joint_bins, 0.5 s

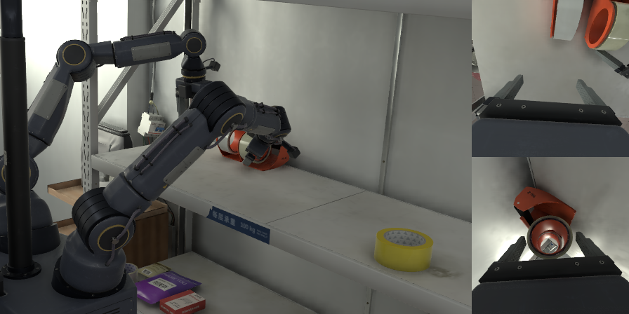R joints 12 36 22 78 26 37 50, 652 -82 67, 49 71 -50, -71 -1 -71, 103. L joints -19 39 21 54 -33 96 34, 541 56 125, 10 0 -99, 1 -100 0, 110. Torso joints 539. Camera -678 -1325 543, 68 68 -27, 71 -70 5

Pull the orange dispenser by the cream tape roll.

127 131 129 126 128 126 127 146 128 128 128 128 128 128 128 255 128
